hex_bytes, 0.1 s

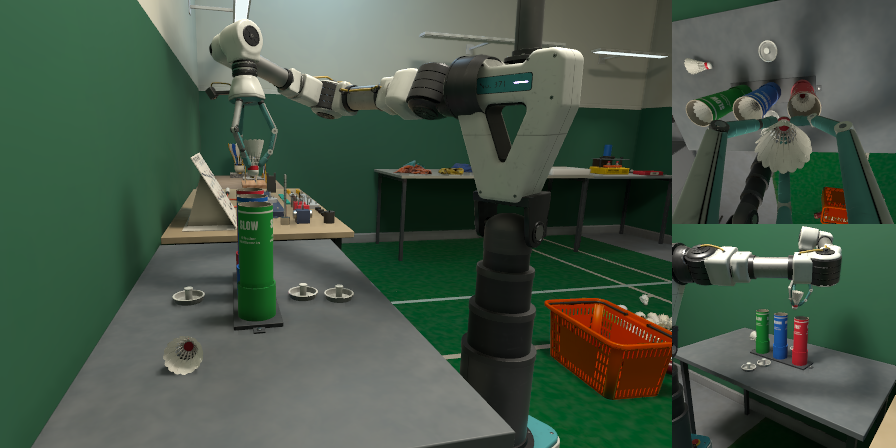R -201 66 1051, 9 99 -12, 37 8 92, 23, tips 0 -18 199, 15 9 199, -16 10 199. Base. Camera 374, 0 20 98, 100 -2 0

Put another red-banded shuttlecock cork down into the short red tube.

83583287B800800800F46800800800800800800800800800800800800
